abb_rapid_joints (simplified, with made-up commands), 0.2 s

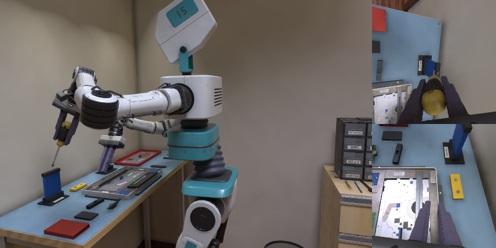R joints 48 14 -56 92 -120 76 -20, 473 78 72, 9 54 -83, 98 -19 -1, 16. L joints 78 77 -58 126 -100 86 149, 462 322 267, 50 -5 -87, 85 22 48, 33. Torso joints 380. Base. Camera -277 1112 449, 30 -94 -14, -95 -30 -2
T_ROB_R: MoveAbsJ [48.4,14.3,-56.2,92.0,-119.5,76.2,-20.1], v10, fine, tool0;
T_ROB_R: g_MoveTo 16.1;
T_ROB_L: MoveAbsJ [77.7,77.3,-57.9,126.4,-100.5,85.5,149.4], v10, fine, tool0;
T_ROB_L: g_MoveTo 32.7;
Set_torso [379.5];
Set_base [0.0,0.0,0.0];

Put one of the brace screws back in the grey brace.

T_ROB_R: MoveAbsJ [51.4,6.2,-58.2,83.9,-127.6,74.9,-9.1], v300, fine, tool0;
T_ROB_L: MoveAbsJ [77.7,77.4,-57.9,126.4,-100.4,85.4,149.3], v10, fine, tool0;
T_ROB_L: g_MoveTo 22.9;
Set_base [-0.1,0.1,0.0];
